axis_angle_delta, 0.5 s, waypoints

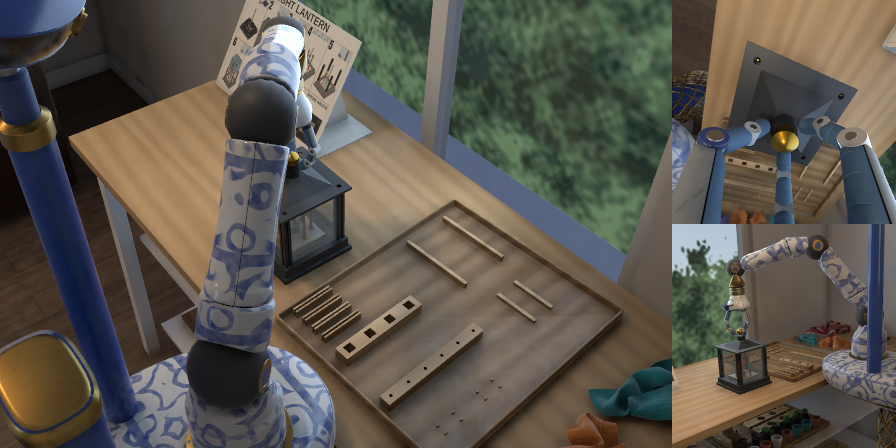R 422 373 229, 0 -1 -100, 99 -15 0, 38, tips 0 -27 146, 24 14 146, -23 13 146. Base. Camera -212 -591 1135, 45 58 -68, 79 -61 0

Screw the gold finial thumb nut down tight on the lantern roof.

position: 0.1 0.0 0.0; rotation: 0.01 0.00 1.00 61.6; gripper: 3.8; thumb: 0.0 0.0 -0.1; index: 0.0 0.0 0.0; middle: 0.0 0.1 0.0
base: 0.0 0.0 0.0
